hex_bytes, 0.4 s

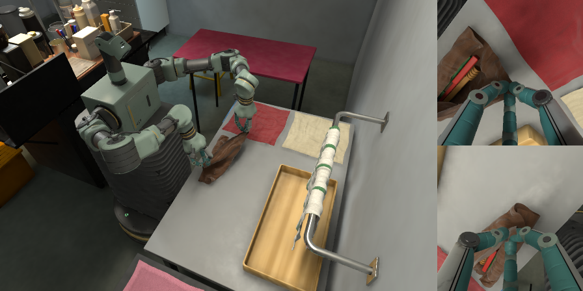R -92 889 736, 33 93 -14, -85 36 38, 0, tips 0 -10 145, 6 4 143, -6 4 144. L 80 882 926, 0 100 0, 58 0 81, 0, tips 0 6 149, 8 -5 150, -8 -5 150. Base. Camera 1769, -3 73 68, 100 4 0

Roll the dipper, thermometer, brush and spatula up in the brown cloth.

87166487B7157F97F1FFF800800800800800800800800800775836880800800800ED7800800800800800800800800800800800800
